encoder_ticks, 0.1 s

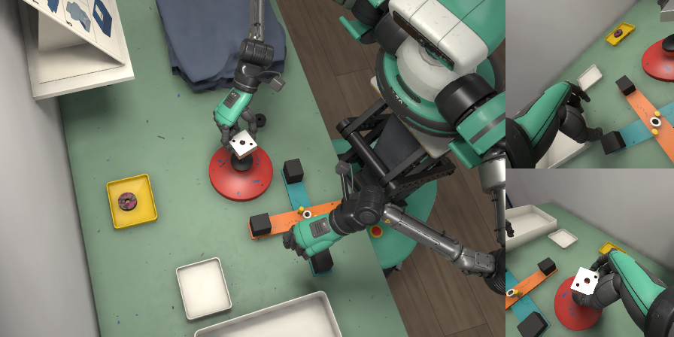R joints 116 65 -100 122 77 -51 69, 517 -115 168, -3 42 -91, 100 6 -1, 31, tips 15 14 124, 14 76 125, 6 45 63, -10 42 56, -22 42 51. L joints 87 61 -66 119 66 -75 39, 523 166 153, 0 1 -100, -95 31 1, 40, tips 15 -9 124, 15 -85 125, 6 -43 74, -10 -40 66, -22 -38 59. Torso joints 189. Camera 879 400 1369, -26 -33 -91, -84 54 5
3366,2785,915,3431,2919,1468,2834,31,15,14,124,14,76,125,6,45,63,-10,42,56,-22,42,51,3042,2738,1292,3403,2804,1199,2493,40,15,-9,124,15,-85,125,6,-43,74,-10,-40,66,-22,-38,59,189

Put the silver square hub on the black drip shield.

3362,2784,914,3430,2914,1471,2836,15,16,34,121,17,58,122,6,45,63,-10,41,57,-21,42,51,3042,2738,1292,3403,2804,1199,2493,40,15,-9,125,15,-85,125,6,-43,74,-10,-40,66,-21,-38,59,189
